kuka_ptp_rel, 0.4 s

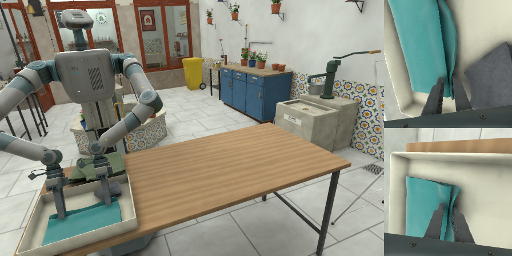R joints 65 35 -104 96 -146 58 -6, 657 -195 36, 46 0 -89, -89 1 -46, 20. L joints 69 11 -111 84 39 -63 5, 659 0 37, 46 0 -89, -89 1 -46, 20. Torso joints 854. Base. Camera 1589 120 728, -87 30 -39, 35 93 -7

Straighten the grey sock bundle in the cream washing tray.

R: PTP_REL {A1 1.91, A2 0.35, A3 0.07, A4 0.98, A5 6.53, A6 1.51, A7 -3.08}
L: PTP_REL {A1 1.24, A2 0.47, A3 1.15, A4 0.97, A5 5.65, A6 -0.95, A7 -2.96}
